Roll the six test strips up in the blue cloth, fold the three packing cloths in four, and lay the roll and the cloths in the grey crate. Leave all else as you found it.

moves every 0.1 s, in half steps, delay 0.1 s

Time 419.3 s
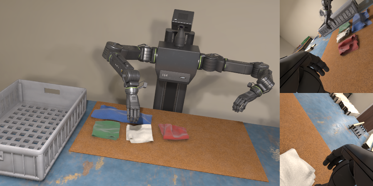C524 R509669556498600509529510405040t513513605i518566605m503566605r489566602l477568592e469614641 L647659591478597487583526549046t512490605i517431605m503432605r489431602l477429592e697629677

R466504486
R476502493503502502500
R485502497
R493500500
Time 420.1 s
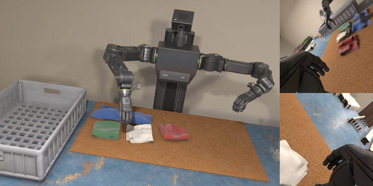C524 R502670553496599514527514405040t513513605i518566605m503566605r489566602l477568592e471617639 L647659591478597487583526549046t512490605i517431605m503432605r489431602l477429592e697629677

L445508498502490497500i500505500r500505500
L426514497505486493500t500499500i500501500m500501500l500503499
L410516495506484495500t501494499i500502500m500501500l500504499
L403518492506482495500t500498500l499500500
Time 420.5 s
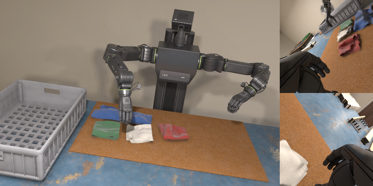C524 R502670553496599514527514405040t513513605i518566605m503566605r489566602l477568592e471616639 L638661590481597488581523555038t512486605i517436605m503436605r489437602l477433592e697630674

L398518492505482493500t500494499i500503500m500502500l500501500
Re502504497 L395518492505482493500t501488498i500507499m500504499l500501500e475496431
L394518494505482493500t500501500i501500500m500501500
L394518494505480493500
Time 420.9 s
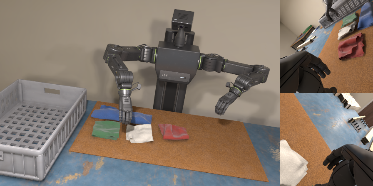C524 R502670553496599514527514405040t513513605i518566605m503566605r489566602l477568592e471617639 L621665588486598490575518564024t513477603i517441605m503439605r489437602l477435592e694630665

L397520493506480492500i500496501m500498501
L398520492506480492500
L398522492507482493500
L399526490506482495500
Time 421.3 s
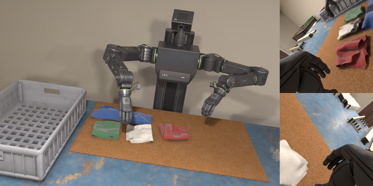C524 R502670553496599514527514405040t513513605i518566605m503566605r489566602l477568592e471617639 L603668587492599492568511572034t512484604i518437606m503437605r489437602l477435592e687630650

L402532489506484495500e426502414
L408536489506486495500e419506421
L418536488506488495500
L429534489506490495500
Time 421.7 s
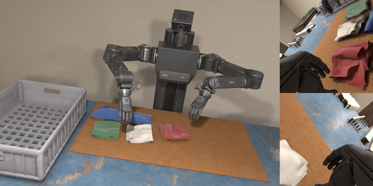C524 R502670553496599514527514405040t513513605i518566605m503566605r489566602l477568592e471617639 L587674585496600496561505579034t512484604i518437606m503437606r489437602l477435592e674630635

L443530491505492496500
L453526494505494496500
L463518496
L475512497501496498500
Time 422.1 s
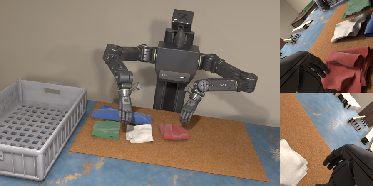C524 R502670553496599514527514405040t513513605i518566605m503566605r489566602l477568592e471617639 L577680583499600500558501582034t512484604i518437606m503437606r489437602l477435592e664632627

L486506500
hold
hold
hold
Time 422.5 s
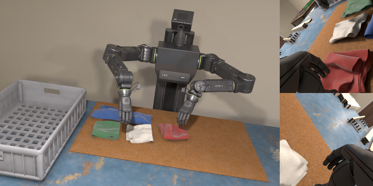C524 R502670553496599514527514405040t513513605i518566605m503566605r489566602l477568592e471617639 L574681582500600500557500582034t512484604i518437606m503437606r489437602l477435592e660633625

hold
hold
hold
L503500502
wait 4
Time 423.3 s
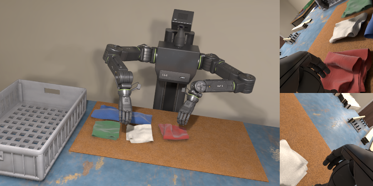C524 R502670553496599514527514405040t513513605i518566605m503566605r489566602l477568592e471617639 L574681582500600500557500582034t512484604i518437606m503437606r489437602l477435592e660633625

L500508503500502500500
L500520503
L500534503500504500500
L498540503500506500500
L498542503500506500500
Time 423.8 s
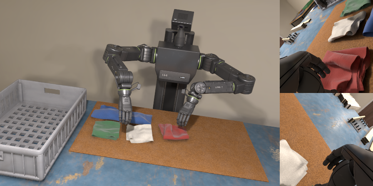C524 R502670553496599514527514405040t513513605i518566605m503566605r489566602l477568592e471617639 L574684582500600500558500582034t512484604i518437606m503437606r489437602l477435592e660635625

L498540503500506500500
L500534503
L500526503e494510498
L500514503500502500500e498502499
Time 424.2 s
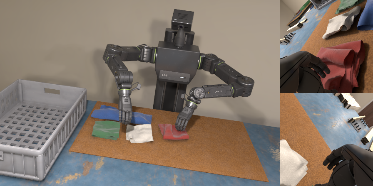C524 R502670553496599514527514405040t513513605i518566605m503566605r489566602l477568592e471617639 L574691583500600500560500580034t512484604i518437606m503437606r489437602l477435592e660639625

Re506498495
hold
hold
hold
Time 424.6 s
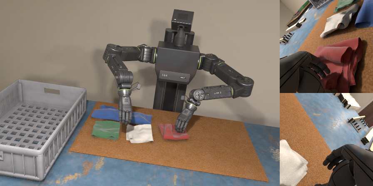C524 R502670553496599514527514405040t513513605i518566605m503566605r489566602l477568592e471616639 L574693583500600500561500579034t512484604i518437606m503437606r489437602l477435592e660639625

Lt500497500i500504500m500503500r500503500l500503500
Lt500495500i500506500m500506500r500505500l500506500
Lt500495500i500506500r500505500
Lt500496500i500506500m500506500r500505500l500505500
Lt500496500i500506500m500506500r500505500l500505500
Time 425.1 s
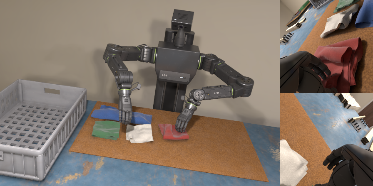C524 R502670553496599514527514405040t513513605i518566605m503566605r489566602l477568592e471616639 L574693583500600500561500579025t513480604i518442606m503442606r489441602l477440592e660639625

Li500506500m500506500r500505500l500505500
Lt500496500i500506499m500506499r500505500l500505500
Lt500496500i500506499m500506499r500505500l500505500
Lt500496500i500506500m500506500r500505500l500505500
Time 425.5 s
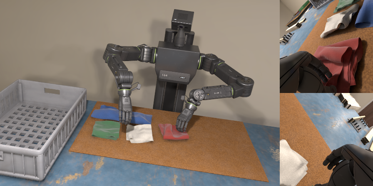C524 R502670553496599514527514405040t513513605i518566605m503566605r489566602l477568592e471616639 L574693583500600500561500579014t513476604i518449606m503449605r489447602l477446592e660639625

Lt500496500r500505500l500505500
Lt500496500i500505500m500505500r500505500l500505500
Lt500495500i500506499m500506500r500505500l500505500
Lt500495500i500506499m500506500r500505500l500505500
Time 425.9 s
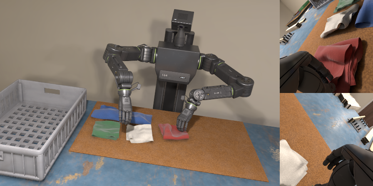C524 R502670553496599514527514405040t513513605i518566605m503566605r489566602l477568592e471616639 L574693583500600500561500579003t513471604i518455606m503455605r489453602l477452592e660639625

Lt500495500m500505500r500505500l500505500
Lt500493499i500505498r500505500l501505500
Lt500492498m501505498r500504500
Lt501486496i499507498m501506497
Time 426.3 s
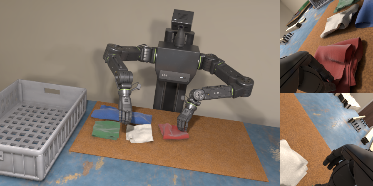C524 R502670553496599514527514405040t513513605i518566605m503566605r489566602l477568592e471616639 L574693583500600500561500579000t513471606i518458605m502459607r489459602l476459592e660639625

Lt501485495i499507497
hold
hold
Li498508497
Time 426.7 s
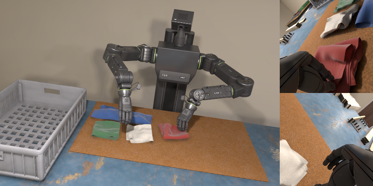C524 R502670553496599514527514405040t513513605i518566605m503566605r489566602l477568592e471616639 L574693583500600500561500579000t513470605i518457606m502459607r489462602l477460592e660639625

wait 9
L502492504
L504486508
L507482510
L508482513
L511486515
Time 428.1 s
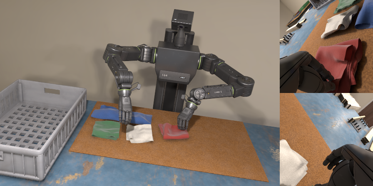C524 R502670553496599514527514405040t513513605i518566605m503566605r489566602l477568592e471616639 L574691584500600500561500579000t513470605i518457606m502459607r489462602l477460592e661638625

L512492518
L513496519
L513500519
L513500519
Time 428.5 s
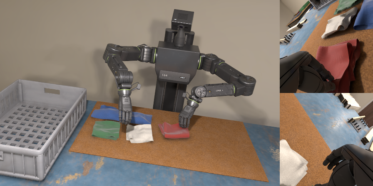C524 R502670553496599514527514405040t513513605i518566605m503566605r489566602l477568592e471616639 L576690586500600500561500579000t513470605i518457606m502459607r489462602l477460592e663637627

L513502516
L508500513
hold
hold
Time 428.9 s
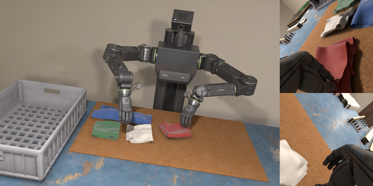C524 R502670553496599514527514405040t513513605i518566605m503566605r489566602l477568592e471616639 L578690589500600500561500579000t513470605i518457606m502459607r489462602l477460592e665638628

hold
L500504503
L500508503
L499514502
L498514499
